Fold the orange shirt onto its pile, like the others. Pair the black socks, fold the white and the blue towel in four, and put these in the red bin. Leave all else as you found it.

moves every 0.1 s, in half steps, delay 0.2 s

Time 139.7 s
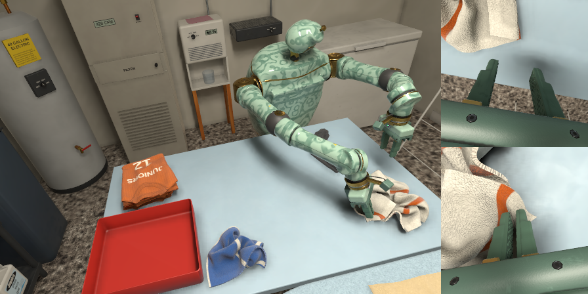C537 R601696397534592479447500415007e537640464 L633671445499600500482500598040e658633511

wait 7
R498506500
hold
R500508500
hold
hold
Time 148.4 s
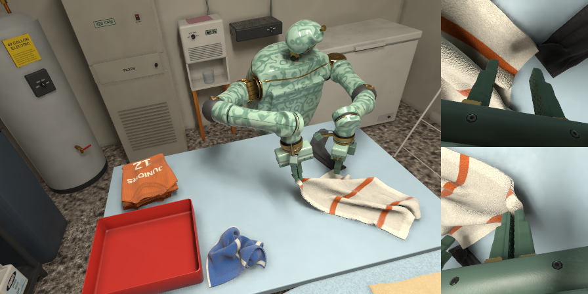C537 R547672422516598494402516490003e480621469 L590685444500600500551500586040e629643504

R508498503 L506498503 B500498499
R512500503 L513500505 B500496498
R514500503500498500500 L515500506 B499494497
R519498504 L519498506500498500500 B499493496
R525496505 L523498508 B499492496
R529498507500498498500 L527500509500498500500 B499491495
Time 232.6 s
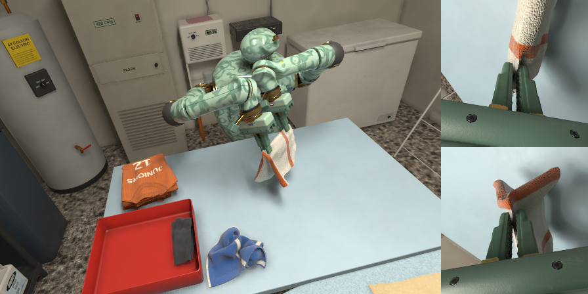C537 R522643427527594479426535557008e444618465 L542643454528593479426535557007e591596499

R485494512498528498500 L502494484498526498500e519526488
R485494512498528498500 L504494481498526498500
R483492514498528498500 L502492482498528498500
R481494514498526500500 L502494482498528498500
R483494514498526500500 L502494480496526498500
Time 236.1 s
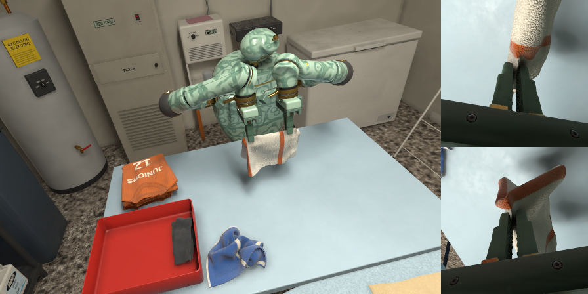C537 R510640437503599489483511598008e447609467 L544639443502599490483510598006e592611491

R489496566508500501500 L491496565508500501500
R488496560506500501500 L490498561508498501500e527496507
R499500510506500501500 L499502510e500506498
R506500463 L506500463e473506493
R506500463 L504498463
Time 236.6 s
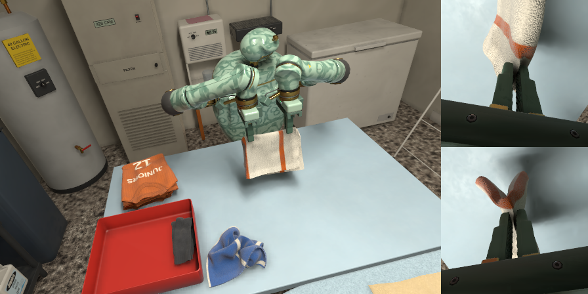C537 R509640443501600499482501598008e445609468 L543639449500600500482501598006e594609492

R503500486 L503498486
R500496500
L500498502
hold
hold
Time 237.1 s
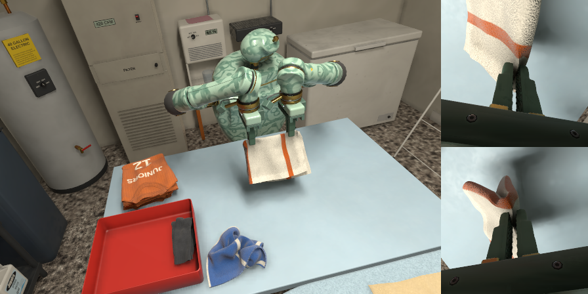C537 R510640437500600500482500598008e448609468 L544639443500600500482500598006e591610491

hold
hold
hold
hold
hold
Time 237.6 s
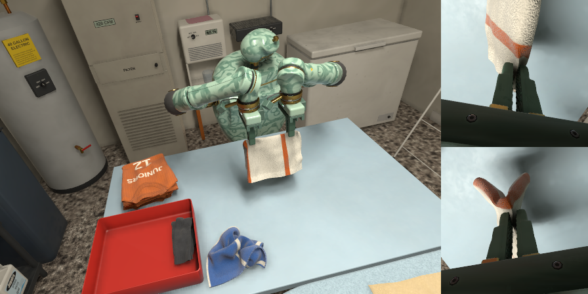C537 R510640437500600500482500598008e448609468 L544639443500600500482500598006e591610491

hold
hold
hold
hold
hold
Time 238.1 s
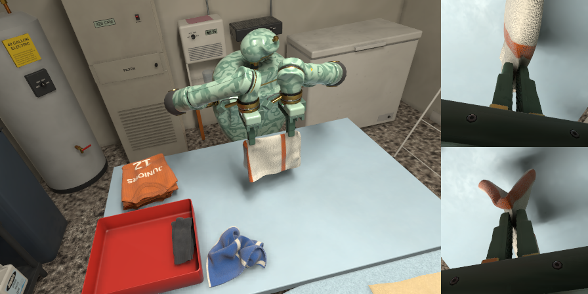C537 R510640437500600500482500598008e448609468 L544639443500600500482500598006e591610491

hold
hold
hold
hold
hold
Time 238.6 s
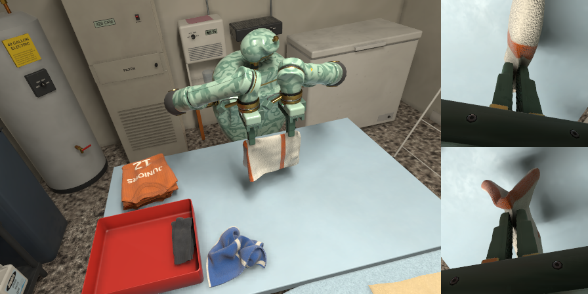C537 R510640437500600500482500598008e448609468 L544639443500600500482500598006e591610491

hold
hold
hold
hold
hold
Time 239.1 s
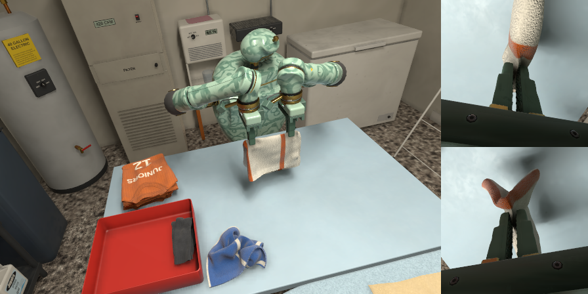C537 R510640437500600500482500598008e448609468 L544639443500600500482500598006e591610491

hold
hold
hold
hold
hold
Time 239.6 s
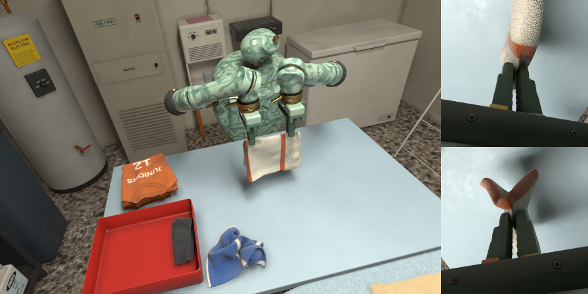C537 R510640437500600500482500598008e448609468 L544639443500600500482500598006e591610491

hold
hold
hold
hold
hold
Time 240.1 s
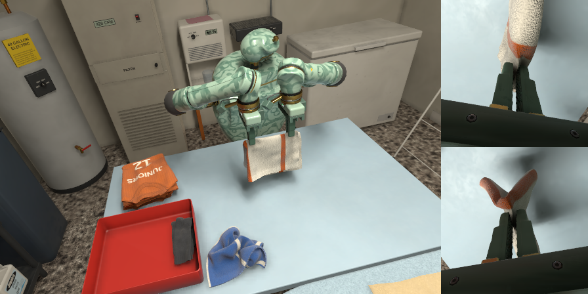C537 R510640437500600500482500598008e448609468 L544639443500600500482500598006e591610491

hold
hold
B500498499
B501490495
B503479490
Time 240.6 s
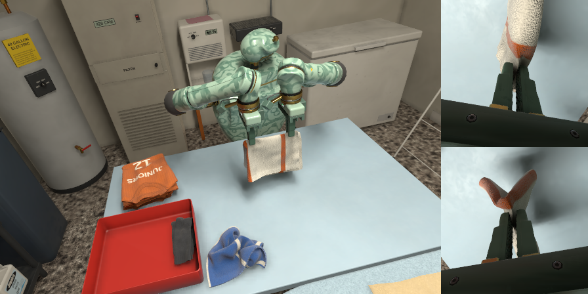C537 R510640437500600500482500598008e448609468 L544639443500600500482500598006e591610491

B504468484
B505458479
B506449475
B507442471
B507437469
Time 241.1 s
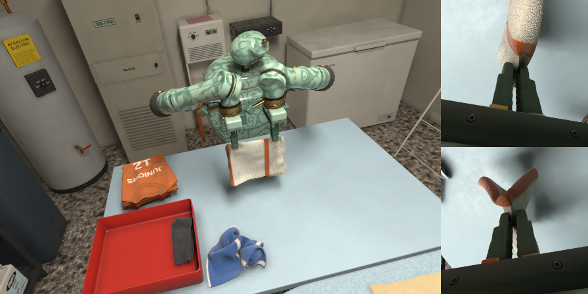C537 R488640433500600500487500599008e424609466 L522639437500600500487500599006e568610481

B507433467
B508431466
R498498502500500500500 B508431466
B507434467
R504498504 B507437469
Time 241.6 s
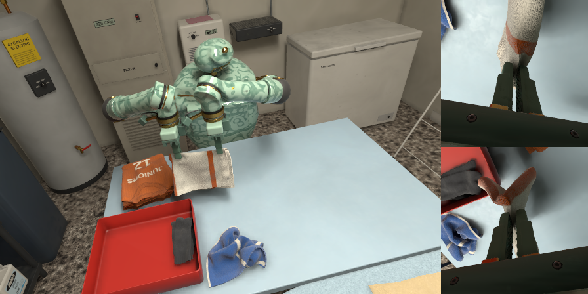C537 R437640427500600500499500600008e377609468 L472639427501600500499500600006e522610465

B506444472
B506451476
B505460480
B504470485
B502481491
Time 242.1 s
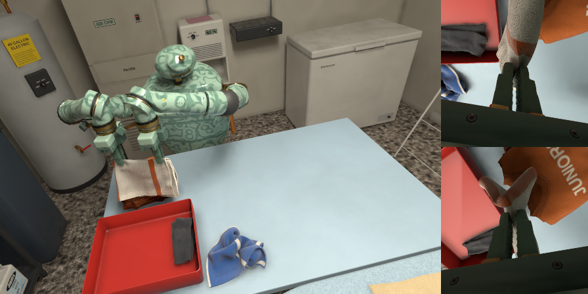C537 R393640427501600500509500600008e340609474 L427639424501600500509500600006e483610457

hold
hold
hold
hold
hold
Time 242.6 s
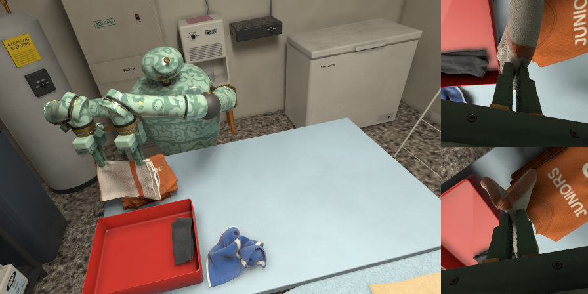C537 R384640428500600500511500599008e333609475 L418639424501600500512500599006e477610456

hold
hold
hold
hold
hold
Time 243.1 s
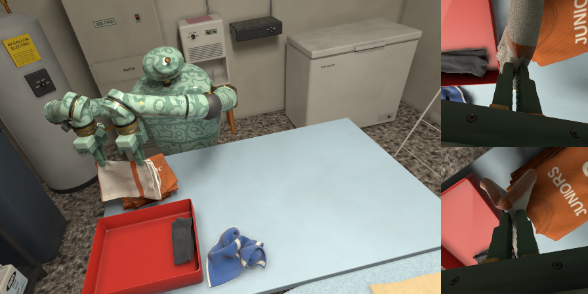C537 R384640428500600500511500599008e333609475 L418639424500600500512500599006e477610456

hold
hold
hold
hold
R506496481490498501500 L504496485490496501500
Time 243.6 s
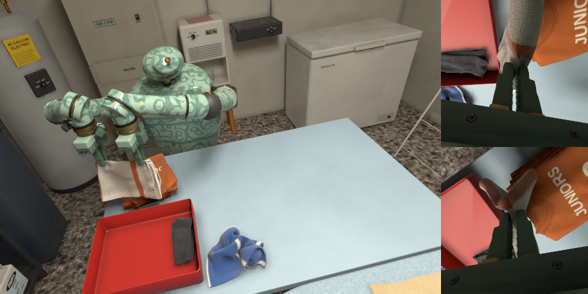C537 R384640428500600500511500599008e333609475 L417639424500600500512500599006e477610456

R510494459480494500500 L511494467480492502500
R514494442476492501500 L517492450476492501500
R517494432476490503500 L518492442476492501500
R518492424474490503500 L517492436474492501500
R520490419474492501500 L519492434474490503500
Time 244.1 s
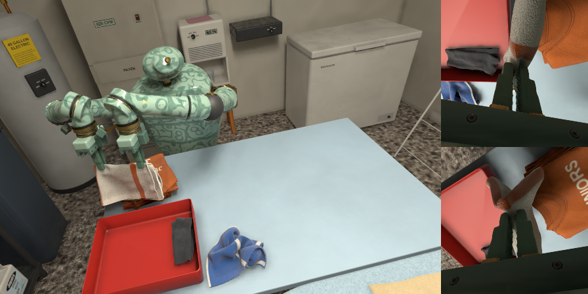C537 R386639419500599487507513599007e337609473 L420638416500599487507513599006e478611455

R519492418474492501500 L521490431474490501500
R519494418474490501500 L519490432474492501500
R518494422474490501500 L517494434474492501500
R514494424474492501500 L514494438474492503500
R513496428476492501500 L512496440476492501500
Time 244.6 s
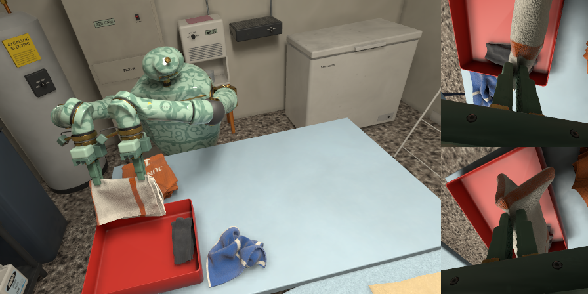C537 R391638397501594467498533594007e347612468 L425637398502594466498534594006e479616454

R511498430476492499500 L510498441478492498500
R511502430478492498500 L508500441480494498500
R509504429478494498500 L506502441480494498500
R509506431478494498500 L506506443480494498500
R509506435478494498500 L504508445480494498500
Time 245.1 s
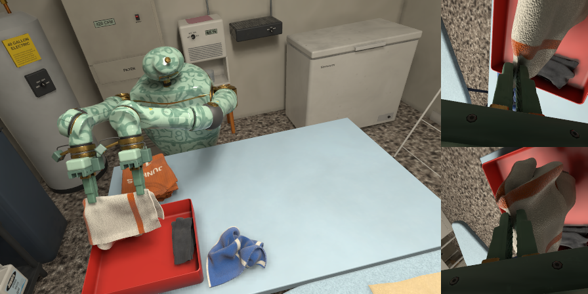C537 R394638379505586450492551586007e356616464 L428637382505586449492551586006e475619453

R506508441480494498500 L505508449480494498500
R507510449480492498500 L504510457478494498500
R506512461477492496500 L503512468478494498500
R503514472479494496500 L502516478482494498500
R500526484 L499526488
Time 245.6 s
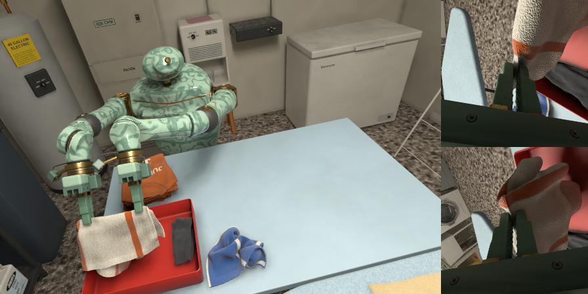C537 R396641363510576436488565575007e362622462 L430640369510575435489566575006e473622453

R501538494498498500500 L500538496498498500500
R500544498502500502500 L502546498502500502500
R500542498502500502500 L500544498504500502500
R500526500 L500526500
hold
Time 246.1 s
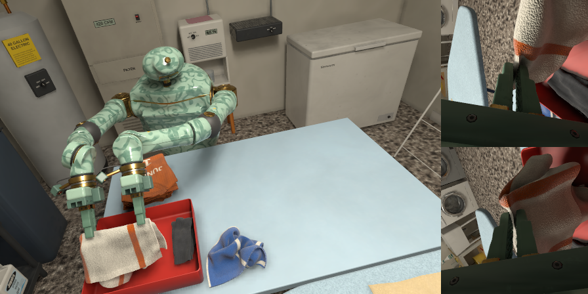C537 R396650360512573432487569572007e360629461 L430649366512572432487569571006e474628451

hold
hold
hold
hold
L500498502
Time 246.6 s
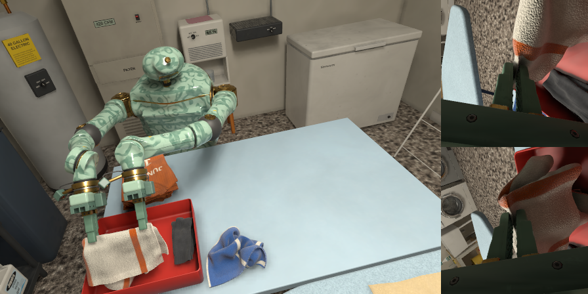C537 R396653360512573432487569572007e360629461 L430652366512573433487568572006e474629451

hold
hold
hold
hold
hold
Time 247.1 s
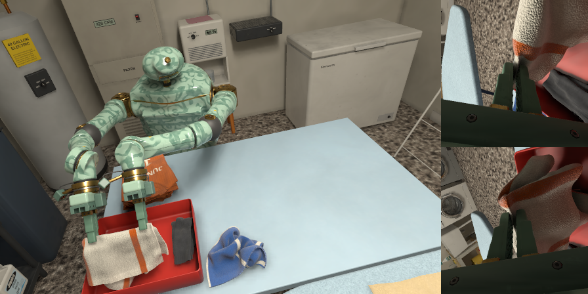C537 R396653360512573432487569572007e360629461 L430652366512573433487568572006e474629451

hold
hold
hold
hold
hold
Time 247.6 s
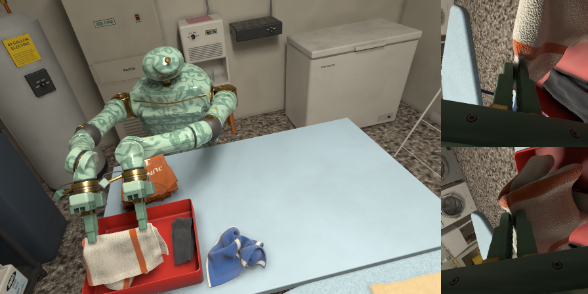C537 R396653360512573432487569572007e360629461 L430652366512573433487568572006e474629451

R499480506 L499482506
R499462512 L497462512498500500500
R498446516498498500500 L498446518
R498440518 L498440520
R496434521498500498500 L496436521498500500500
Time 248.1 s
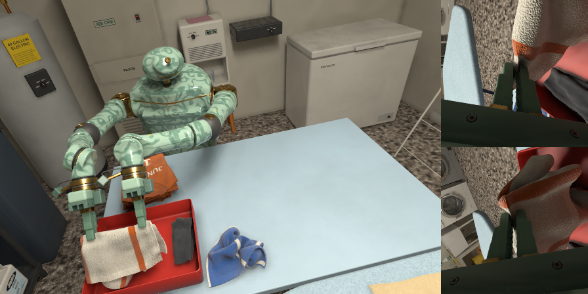C537 R396648361512573432487569572007e358626461 L430647367512573432487569571006e474626452

R496434523496500498500 L496436523496500498500
R495440527 L495442527
R497448528 L495448529
R496456537502502500500 L496458535502502500500e509472507
R497462547506506499500 L496462543504506502500
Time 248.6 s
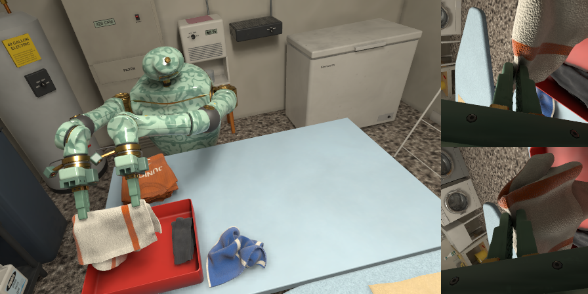C537 R395632367513571431487570570007e354618464 L429632373512571431488570570006e474619454

R494464561506508501500 L498466555506508501500
R496468573508508501500 L497470565508508501500
R495470583508508501500 L496472573510506499500
R496470591508508501500 L496472579510506499500
R494474595508508501500 L499474583508508501500
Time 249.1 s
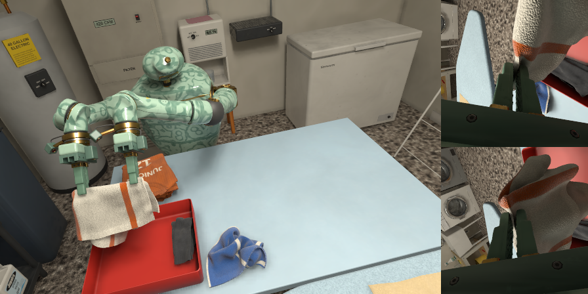C537 R394623381508575434491566574007e345611469 L427623386508575434491567574006e480613454

R496476593510508499500 L498478581508508501500
R497478589510508499500 L498482575510508499500
R497480583510508501500 L497482571510508499500
R497484569510508501500 L498484561510508501500
R500486554510506501500 L501486546510506501500
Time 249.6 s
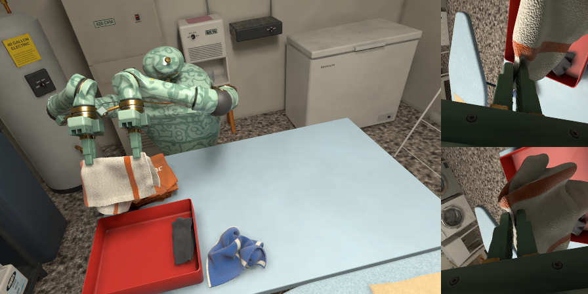C537 R392617404503579439496561579007e336604476 L426616406503579439497561579006e487605457

R499492530506504499500 L501492526
R499496512
L498500502
hold
hold
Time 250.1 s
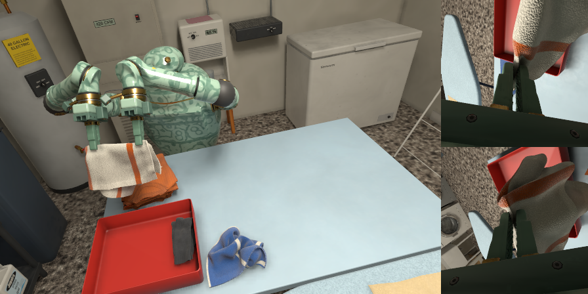C537 R392615413501582443499557582007e335601479 L426614414501582443499557582006e489601459

L500498502500502500500
hold
R500498500502502500500
B500502501
R500498502500500500500 B498509505
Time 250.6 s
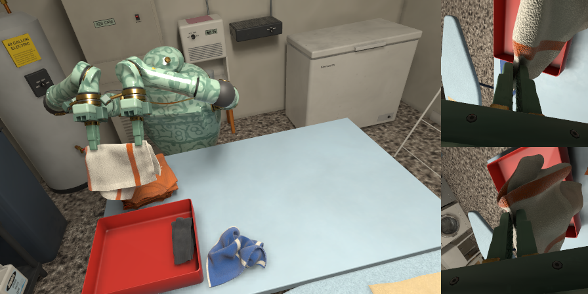C537 R392615413501582443499557582007e335601478 L426614413500582443500557582006e489601459

B496520510
R506498503 B494531516
B493540522
B491547526
B489553529
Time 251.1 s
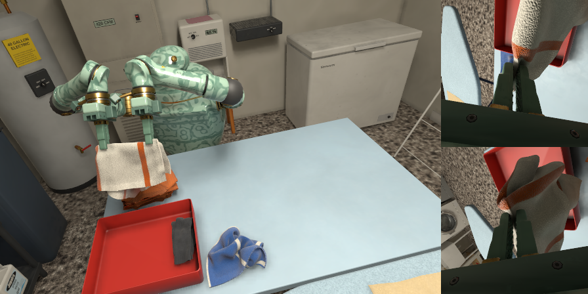C537 R407615413503582443496557582007e351601476 L441614414502582443497557582006e506601463

B488557531
B487561533
B488561533
B488559532
B489556530
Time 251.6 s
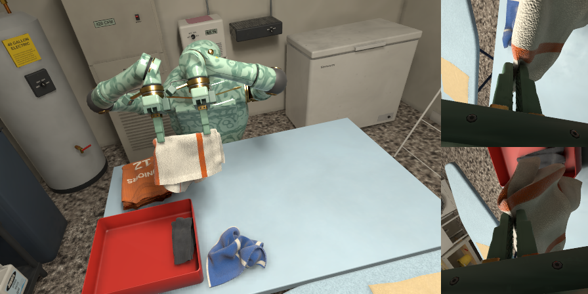C537 R454615415509582444487557581007e392601471 L488614421509582443488557581006e547601477

B490551527
B491544524
B493535519
B495525514
B497515508
